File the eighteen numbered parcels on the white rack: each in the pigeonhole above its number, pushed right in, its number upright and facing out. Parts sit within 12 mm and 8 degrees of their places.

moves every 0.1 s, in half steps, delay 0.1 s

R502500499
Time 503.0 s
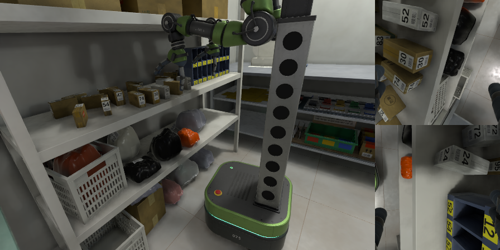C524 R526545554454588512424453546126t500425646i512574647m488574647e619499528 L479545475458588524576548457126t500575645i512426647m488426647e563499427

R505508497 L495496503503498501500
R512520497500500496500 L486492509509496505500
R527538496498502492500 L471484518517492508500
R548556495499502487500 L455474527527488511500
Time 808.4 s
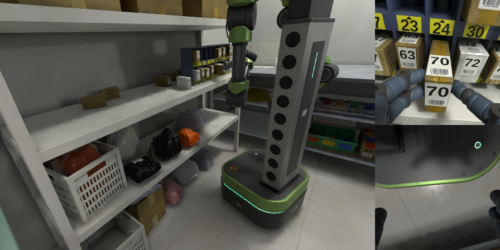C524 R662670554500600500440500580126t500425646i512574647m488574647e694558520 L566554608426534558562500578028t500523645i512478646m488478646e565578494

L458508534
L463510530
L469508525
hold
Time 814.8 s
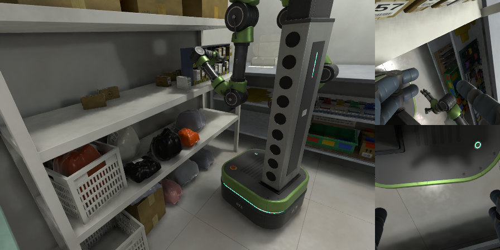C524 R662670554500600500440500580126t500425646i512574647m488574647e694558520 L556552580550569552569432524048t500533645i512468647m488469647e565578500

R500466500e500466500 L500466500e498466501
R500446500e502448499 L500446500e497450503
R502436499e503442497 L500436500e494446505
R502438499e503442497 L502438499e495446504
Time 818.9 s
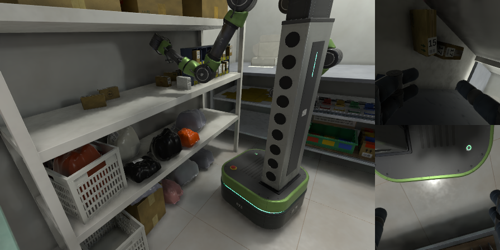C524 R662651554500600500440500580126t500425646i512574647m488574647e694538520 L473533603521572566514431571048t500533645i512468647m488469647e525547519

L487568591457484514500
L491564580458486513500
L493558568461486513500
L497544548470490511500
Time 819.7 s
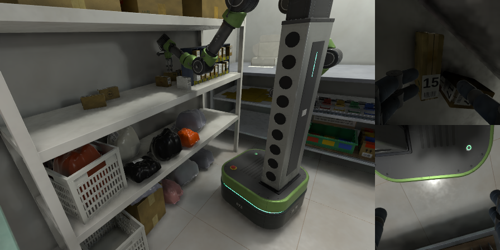C524 R662651554500600500440500580126t500425646i512574647m488574647e694538520 L468551625504593536509464593048t500533645i512468647m488469647e524539536

hold
hold
hold
L504498499
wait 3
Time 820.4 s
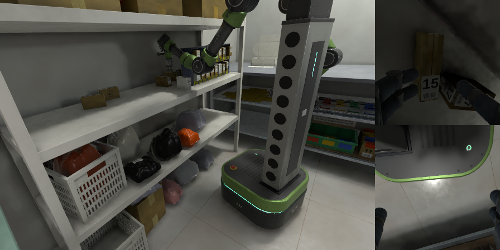C524 R662651554500600500440500580126t500425646i512574647m488574647e694538520 L469551625504594534509465593048t500533645i512468647m488469647e524539537

L502510499
L502526499
L502540499
L502546499500498500500
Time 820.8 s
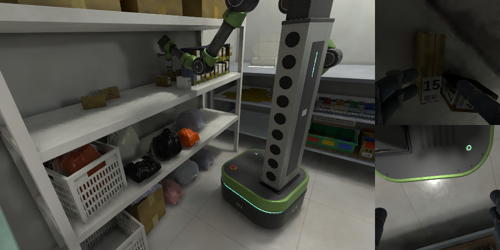C524 R662651554500600500440500580126t500425646i512574647m488574647e694538520 L469554625504594534509465593048t500533645i512468647m488469647e524540536

L502544499
L502538499
L502524499
hold
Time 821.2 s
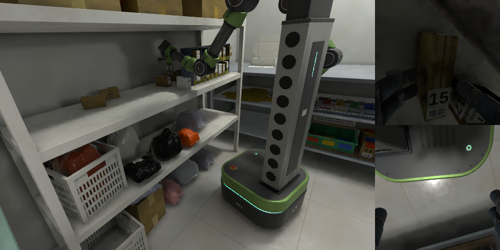C524 R662651554500600500440500580126t500425646i512574647m488574647e694538520 L469560625503594534508465594048t500533645i512468647m488469647e526541535

hold
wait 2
Lt500495500i500505500m500505500
hold
Lt500495500i500505500m500505500
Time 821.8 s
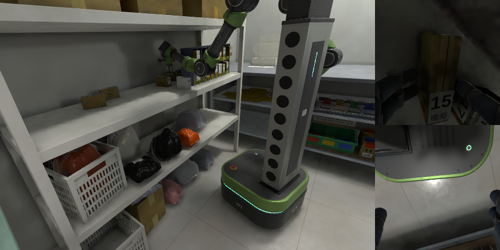C524 R662651554500600500440500580126t500425646i512574647m488574647e694538520 L469562625503594534508465594044t500531645i512470647m488470647e526542534

Lt500495500i500505500m500506500
Lt500495500i500505500m500506500
Lt500495500i500505500m500506500
Lt500501500i500505500m500501500
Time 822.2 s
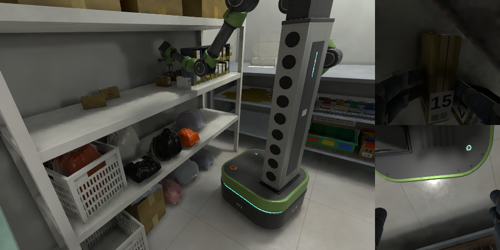C524 R662651554500600500440500580126t500425646i512574647m488574647e694538520 L469562625503594534508465594034t500526646i512475647m488475647e526542534

Lt500497499i500501499m500503499
Lt500493498i500504499m500505498
Lt500488497i500506498m500508498
Lt500489497i500507498m500508498
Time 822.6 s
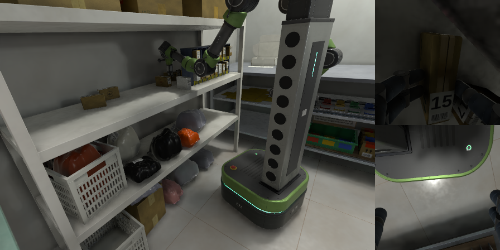C524 R662651554500600500440500580126t500425646i512574647m488574647e694538520 L469562625503594534508465594032t500526645i512476646m488477647e526542534

Li500508498m500509497
hold
hold
L503486500
L503476500
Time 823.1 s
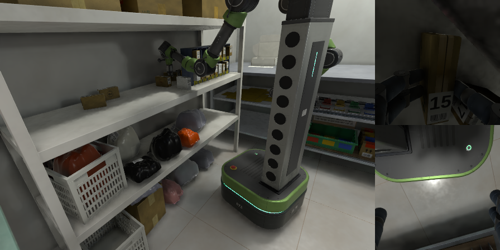C524 R662651554500600500440500580126t500425646i512574647m488574647e694538520 L469562625503594534508465594030t500524645i512477646m488477647e526542534

L502466499
L502468499
L502476499
hold
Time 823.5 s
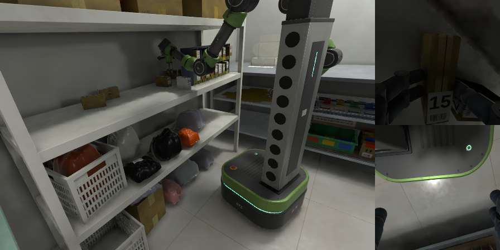C524 R662651554500600500440500580126t500425646i512574647m488574647e694538520 L469557625503594534508465594030t500524645i512477646m488477647e526541535

hold
hold
L497490487
L492480470503500500500
L485462444510498499500
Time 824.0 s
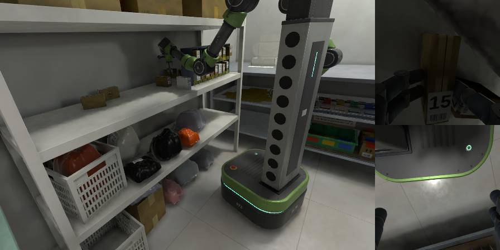C524 R662651554500600500440500580126t500425646i512574647m488574647e694538520 L469556625503594534508465594030t500524645i512477646m488477647e525541535

L479450422516496500500
L475438408524494497500
L474436403529494496500
L477438414531494496500
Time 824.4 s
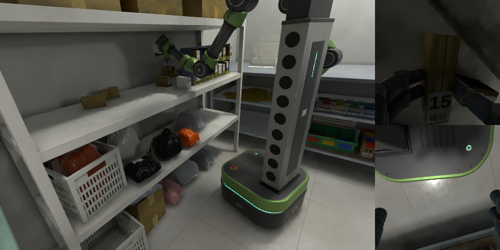C524 R662651554500600500440500580126t500425646i512574647m488574647e694538520 L466549614503591542506458591030t500524645i512477646m488477647e525543529

L481444426531494496500
L488456447527496497500
L492468464520498498500
L498482480
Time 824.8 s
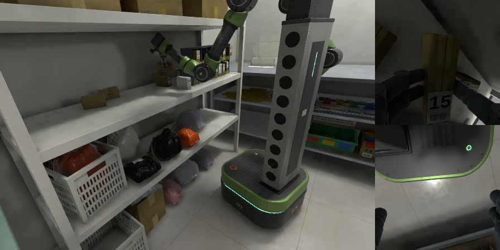C524 R662651554500600500440500580126t500425646i512574647m488574647e694538520 L462539602503582557502442582030t500524645i512477646m488477647e526547520

hold
hold
hold
hold
B494502500
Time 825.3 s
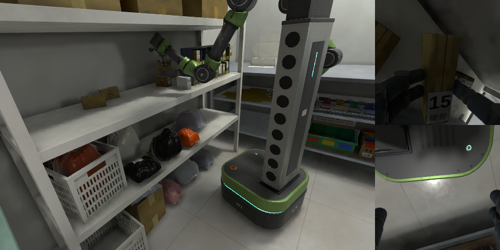C524 R662651554500600500440500580126t500425646i512574647m488574647e694538520 L461537599503579561502439579030t500524645i512477646m488477647e526547518

B483504500
L502496496 B470507501
B458510501
B449513501
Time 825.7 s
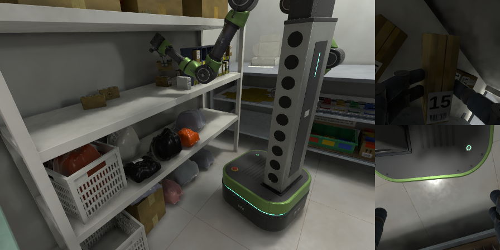C524 R663651551500600500440500580126t500425646i512574647m488574647e696538514 L462538597503579561502439579030t500524645i512477646m488477647e528547512

B441514501
B436515501
B433516501
B434516501
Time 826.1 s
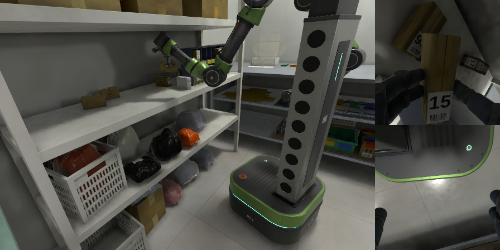C524 R673651527500600500440500580126t500425646i512574647m488574647e706538493 L473537571503579561501439579030t500524645i512477646m488477647e538547490

B437515502
B441514502
B448513501
B458510501
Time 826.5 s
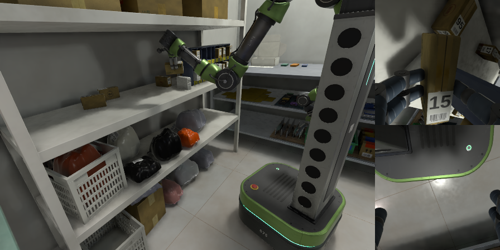C524 R684651502500600500440500580126t500425646i512574647m488574647e716538468 L483537545503579561501439579030t500524645i512477646m488477647e548547465

B469507501
B481504500
hold
hold
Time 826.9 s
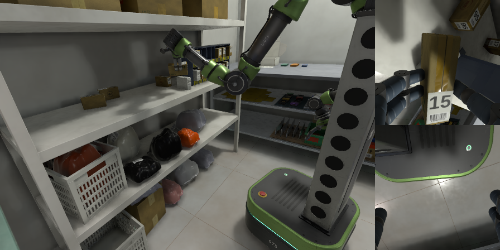C524 R689650490500600501439499580126t500425646i512574647m488574647e722538455 L489537532502579561501439579030t500524645i512477646m488477647e554547452

hold
hold
hold
hold
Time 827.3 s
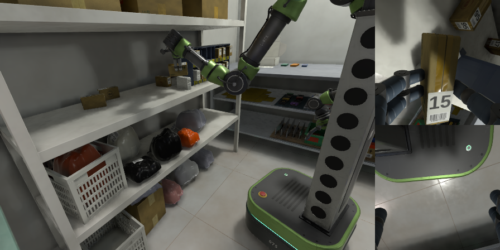C524 R689651490500600500440500580126t500425646i512574647m488574647e722538455 L488538533503579561501439579030t500524645i512477646m488477647e554547452

hold
hold
hold
hold
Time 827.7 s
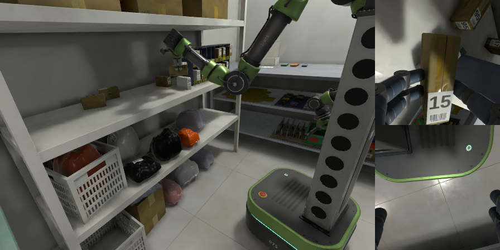C524 R690651489500600500440500580126t500425646i512574647m488574647e722538455 L489537532503579561501439579030t500524645i512477646m488477647e554547452

hold
L506504495490500501500
L509512492480500501500
L517528486466500503500
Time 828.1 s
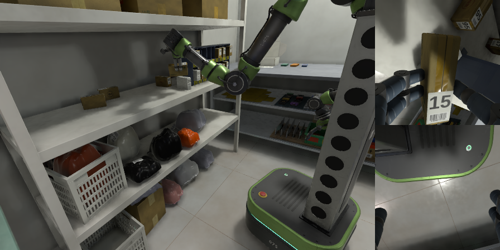C524 R690651489500600500440500580126t500425646i512574647m488574647e722538455 L489538532503581559501441581030t500524645i512477646m488477647e554547452

L526546478459498504500
L535568470456496504500
L541582465460496503500
L536584469469496501500
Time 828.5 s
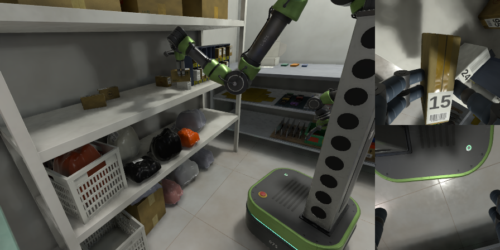C524 R690651489500600500440500580126t500425646i512574647m488574647e722538455 L492545529501591542501458591030t500524645i512477646m488477647e555547454

L527576476476496500500
L515560487t500492498i500509497m500509498
L508546493
L503528497
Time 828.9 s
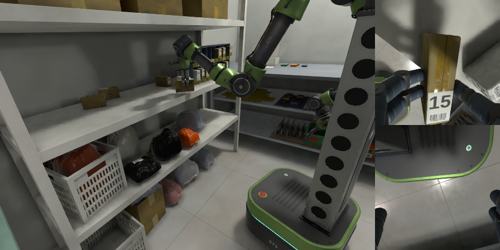C524 R690651489500600500440500580126t500425646i512574647m488574647e722538455 L497558524500596527499473596030t500524645i512477646m488477647e562550453

hold
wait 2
Lt500493498i500506498m500506498
L500496500t500498500i500502500m500502500
Lt500501500i500499500m500499500
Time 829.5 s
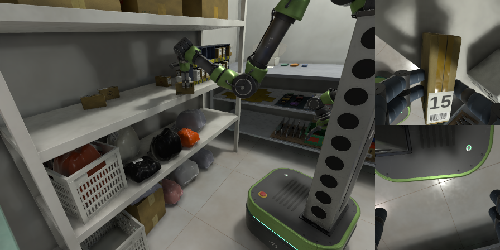C524 R690651489500600500440500580126t500425646i512574647m488574647e722538455 L497562524500596527499473596030t500524645i512477646m488477647e563551452

L500494500t500502500i500498500m500498500
L502482499t500503500i500497500m500497500
L502466499t500504500i500496500m500496500
L502450499t500512500i500488500m500487500
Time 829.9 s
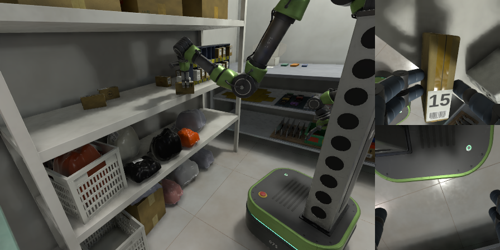C524 R690651489500600500440500580126t500425646i512574647m488574647e722538455 L497561524500596527499473596035t500527645i512475646m488475647e563551452

L503446497497502503500t500519500i500480500m500480499
L506454500494506508500t500519500i500480500m500480499
L511468501486512515500
L522482504475520527500m500493500
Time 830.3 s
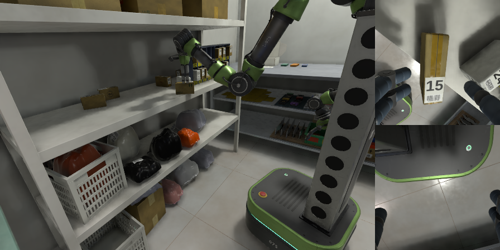C524 R690651489500600500440500580126t500425646i512574647m488574647e722538455 L497553524498597525500475597067t500543646i512459647m488459647e560549454

L531490508466528537500
L539498511457534545500
L544504515452538549500
L547510515451540550500
